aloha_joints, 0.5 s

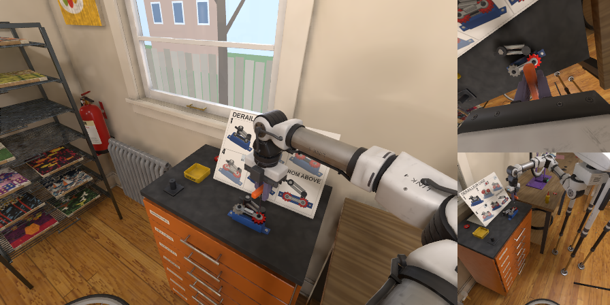R joints 75 109 -88 104 -71 87 83, 695 -172 152, 1 0 -100, -81 -59 -1, 15. Torso joints 687. Base. Head -8 33. Camera 258 -12 594, 83 -12 -55, -14 -99 0
[1.308, 1.897, -1.531, 1.819, -1.247, 1.520, 1.452, 0.14, 0.687, 0.000, 0.000, 0.000, -0.138, 0.577]

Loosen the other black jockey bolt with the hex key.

[1.305, 1.899, -1.551, 1.825, -1.252, 1.504, 1.784, 0.00, 0.687, 0.000, 0.000, 0.000, -0.138, 0.578]
